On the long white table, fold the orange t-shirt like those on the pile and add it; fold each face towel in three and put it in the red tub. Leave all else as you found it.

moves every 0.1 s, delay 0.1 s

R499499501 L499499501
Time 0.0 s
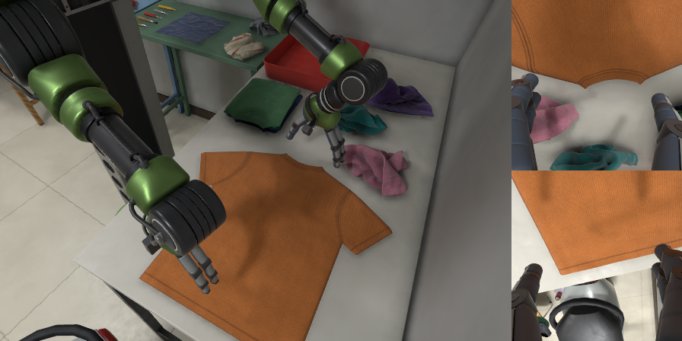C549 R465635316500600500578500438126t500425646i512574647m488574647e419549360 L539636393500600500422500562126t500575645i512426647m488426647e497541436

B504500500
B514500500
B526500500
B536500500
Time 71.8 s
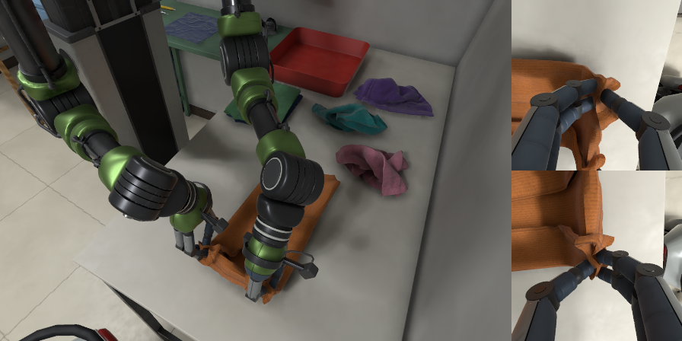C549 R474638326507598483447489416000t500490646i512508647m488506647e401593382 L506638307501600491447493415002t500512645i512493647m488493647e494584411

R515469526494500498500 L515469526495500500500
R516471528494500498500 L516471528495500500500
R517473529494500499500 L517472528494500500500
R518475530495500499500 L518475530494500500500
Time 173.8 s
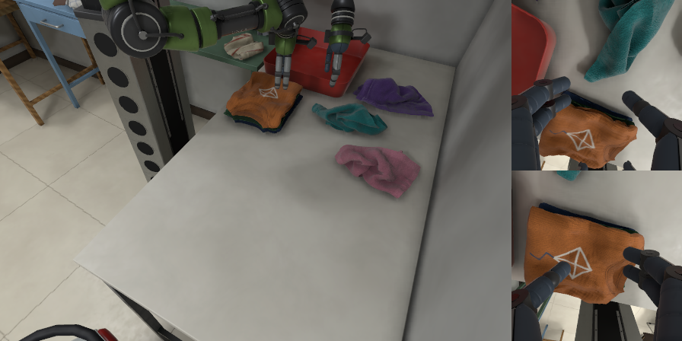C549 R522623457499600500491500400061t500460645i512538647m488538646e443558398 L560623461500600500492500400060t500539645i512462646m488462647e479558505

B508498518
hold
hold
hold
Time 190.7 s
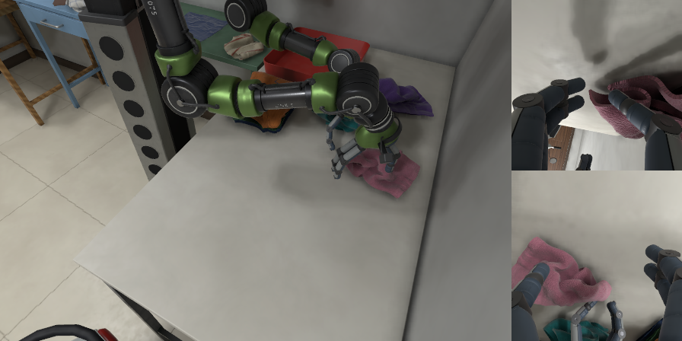C549 R565633372500600500400500493112t500434646i512564647m488564646e465591395 L562652410473581448594510466027t500523645i512478647m488478646e493590495

L496500491
hold
hold
hold
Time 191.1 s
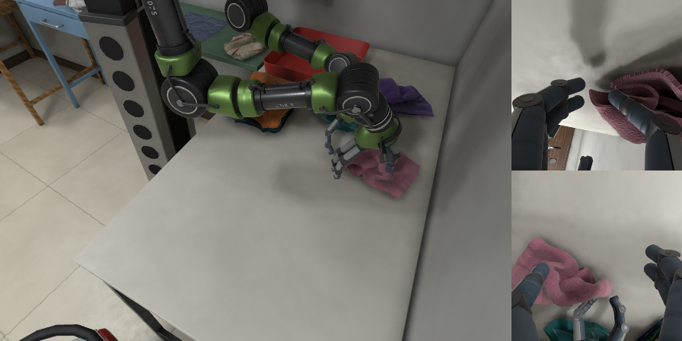C549 R565633372500600500400500493112t500434646i512564647m488564646e465591395 L561653407473581448594510466027t500523645i512478647m488478646e493590494

hold
Lt500496500i500505500m500505500
hold
Lt500496500i500506500
L499499500t500496500i500506500m500505500
Lt500496500i500506500m500505500
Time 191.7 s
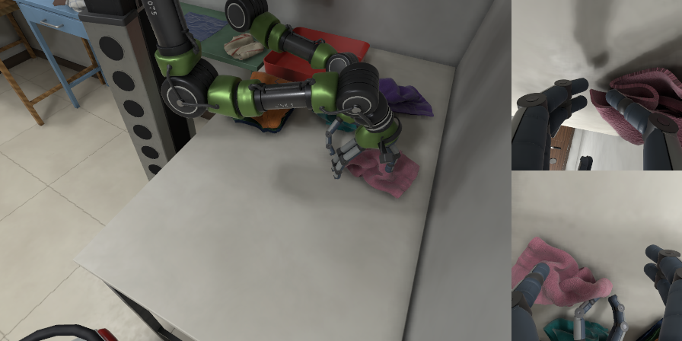C549 R565633372500600500400500493112t500434646i512564647m488564646e465591395 L561653406473581448594510466020t500519645i512483647m488482646e493590494

Lt500496500i500506500m500505500
Lt500496500i500506500m500505500
Lt500496500i500506500m500505500
Lt500496500i500506500m500505500
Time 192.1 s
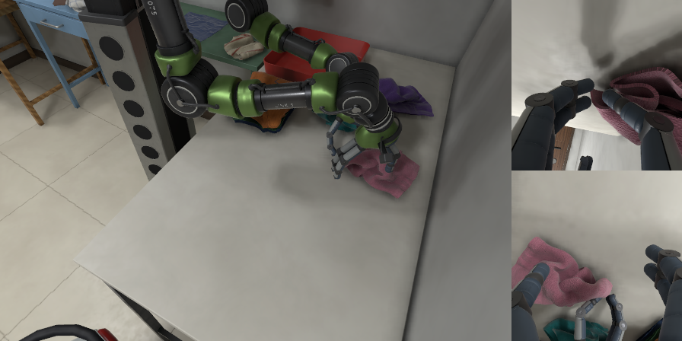C549 R565633372500600500400500493112t500434646i512564647m488564646e465591395 L561653406473581448594510466010t500515645i512489647m488487647e493590494

Lt500496500i500506499m500505500
Lt500496500i500506499m500505500
Lt500495500i500506500m500505500
Lt500495500m500505500
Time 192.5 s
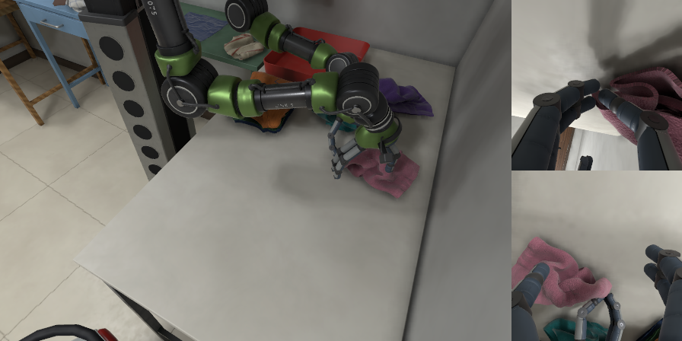C549 R565633372500600500400500493112t500434646i512564647m488564646e465591395 L561653406473581448594510466000t500510645i512496647m488493647e493590494

Lt500495500m500505500
Lt500495500m500504500
Lt500494500
Lt500495498i500505498m500504498
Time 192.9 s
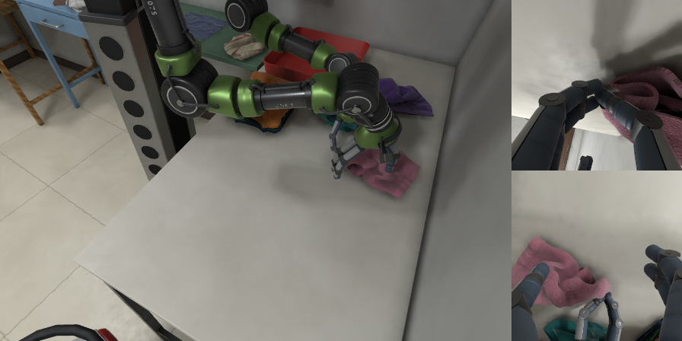C549 R565633372500600500400500493112t500434646i512564647m488564646e465591395 L561653406473581448594510466000t500507646i512498648m488497647e493590494

Lt500491495i500508496m500508496
Lt500487493i500511495m500512495
Lm500511495
Li500510495
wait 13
Lt500491495i500507496m500507496
Lt500502498i500496498m500496498
Lt500513500i500486500m500486500
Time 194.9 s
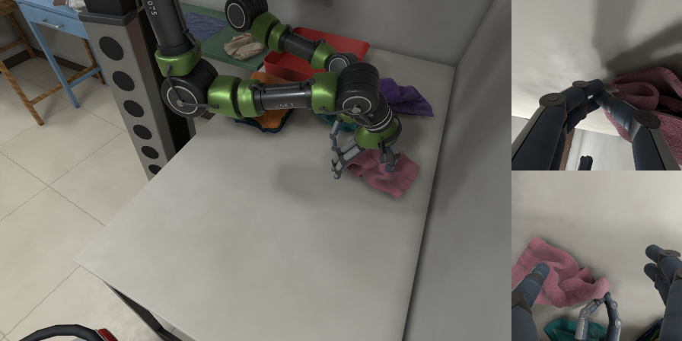C549 R565633372500600500400500493112t500434646i512564647m488564646e465591395 L561653406473581448594510466000t500504645i512499647m488499647e493590494

Lt500517500i500486499m500486499
Lt500515501i500483501m500483501
hold
hold
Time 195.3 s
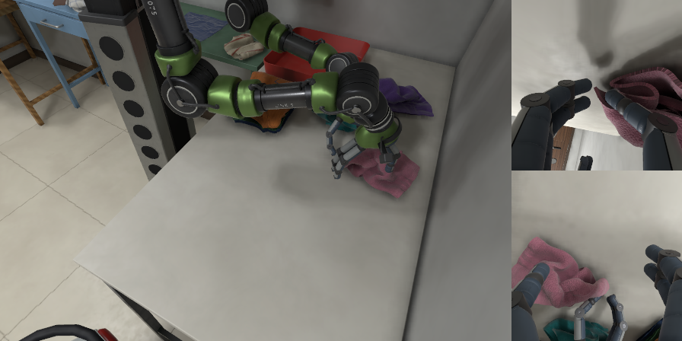C549 R565633372500600500400500493112t500434646i512564647m488564646e465591395 L561653406473581448594510466020t500520645i512484646m488484646e493590494

hold
Lm500499500
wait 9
L498499500501497501500t500508500i500492500m500492500
L497499500503495502500
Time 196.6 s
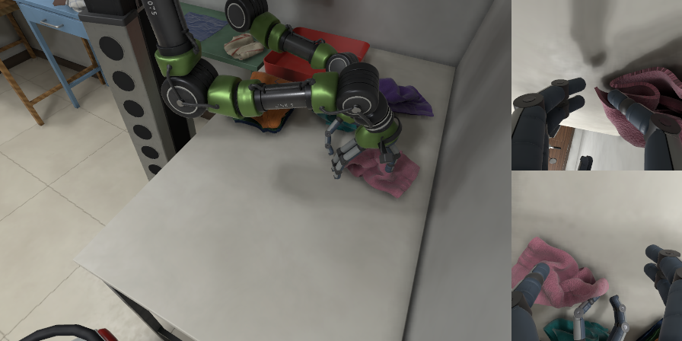C549 R565633372500600500400500493112t500434646i512564647m488564646e465591395 L561653406473581448594510466026t500522645i512479647m488479647e493590494

L496498499505492503500
L496498498507490503500
L496498497508488504500
L495498496510487505500
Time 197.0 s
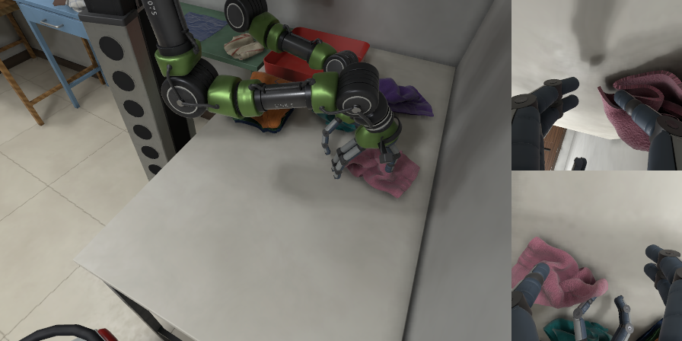C549 R565633372500600500400500493112t500434646i512564647m488564646e465591395 L560653406474583451596515476042t500530645i512471647m488471647e493590494

L495498496510485505500
L495498495511484505500
L496498495511484504500
L497498495512484504500
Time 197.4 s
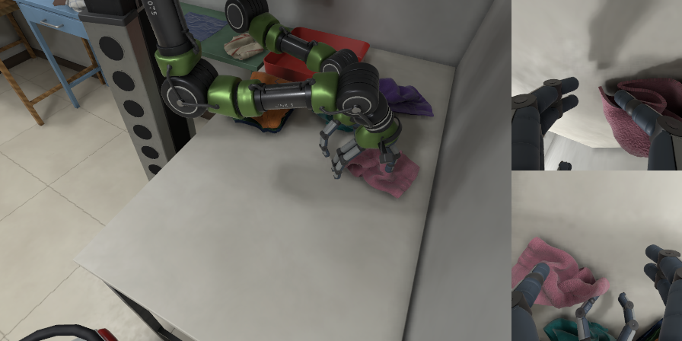C549 R565633372500600500400500493112t500434646i512564647m488564646e465591395 L559652405477587456597522494042t500530645i512471647m488471647e493590491

L497499495512484503500
L498499495513483503500
L498500494513483503500
L499500494513484503500
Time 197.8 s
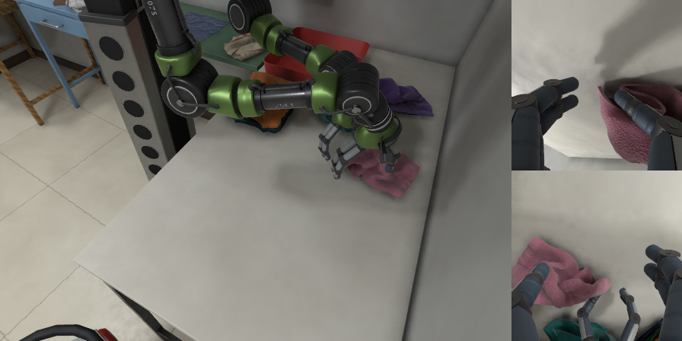C549 R565633372500600500400500493112t500434646i512564647m488564646e465591395 L558652403481592465595526515042t500530645i512471647m488471647e496589486

L499501494513484503500
L500500494513485503500
L500501495513486502500
L500501495512488502500
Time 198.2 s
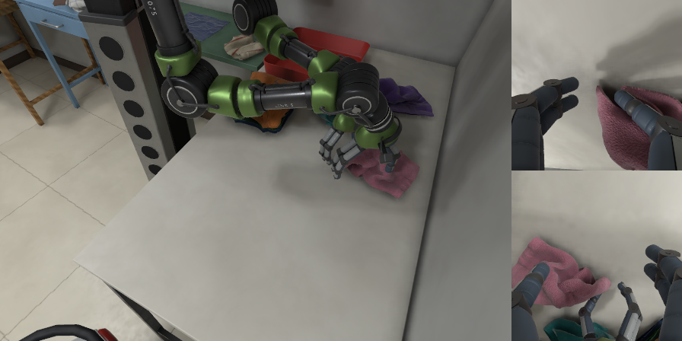C549 R565633372500600500400500493112t500434646i512564647m488564646e465591395 L558653401483595475590525536042t500530645i512471647m488471647e499586478

L500501496510490501500
L500500497507492501500
L500499499505495500500
hold
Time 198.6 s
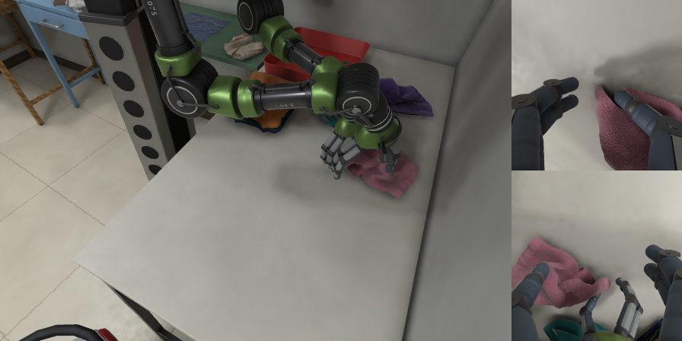C549 R565633372500600500400500493112t500434646i512564647m488564646e465591395 L559654400484597484585522548042t500530645i512471647m488471647e503582471

hold
hold
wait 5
L500500501t500495500i500506500m500505500
L502500500
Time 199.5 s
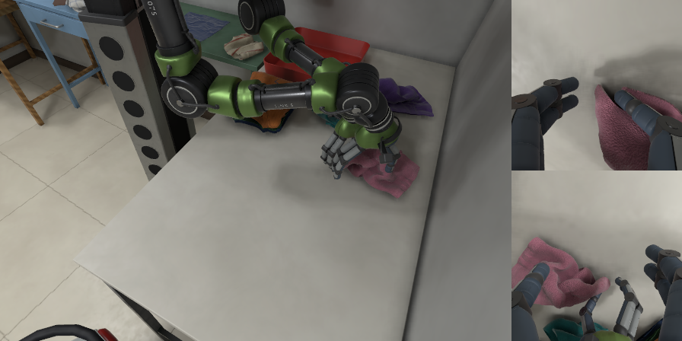C549 R565633372500600500400500493112t500434646i512564647m488564646e465591395 L559653400484598485584521550042t500530645i512471647m488471647e504581469

L503500500t500495500m500505500
L503500499t500495500i500506500m500505500
L503500499t500495500i500506500m500505500
L503500499t500495500i500506500m500505500
